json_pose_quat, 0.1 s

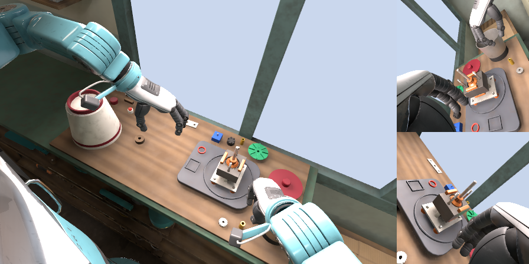R 426 -231 146, 2 2 -100, 84 54 3, 22, tips 15 29 124, 23 65 125, 7 65 125. L 413 44 229, 3 1 -100, -63 78 -1, 67, tips 15 -6 125, 24 -87 126, 6 -88 125. Base. Camera 165 -236 657, 53 37 -76, 63 -78 7
{"right": {"position": [0.426, -0.231, 0.146], "rotation": [0.003, 0.481, 0.877, 0.015], "gripper": 0.022, "thumb": [0.015, 0.029, 0.124], "index": [0.023, 0.065, 0.125], "middle": [0.007, 0.065, 0.125]}, "left": {"position": [0.413, 0.044, 0.229], "rotation": [0.015, -0.333, 0.943, -0.002], "gripper": 0.067, "thumb": [0.015, -0.006, 0.125], "index": [0.024, -0.087, 0.126], "middle": [0.006, -0.088, 0.125]}, "base": [0.000, 0.000, 0.000]}

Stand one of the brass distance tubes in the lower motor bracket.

{"right": {"position": [0.426, -0.231, 0.139], "rotation": [0.003, 0.442, 0.897, 0.015], "thumb": [0.014, 0.029, 0.124], "index": [0.024, 0.065, 0.125], "middle": [0.006, 0.066, 0.126]}, "left": {"position": [0.413, 0.045, 0.229], "rotation": [0.014, -0.333, 0.943, -0.001], "gripper": 0.066, "thumb": [0.015, -0.005, 0.125], "index": [0.024, -0.088, 0.125]}}
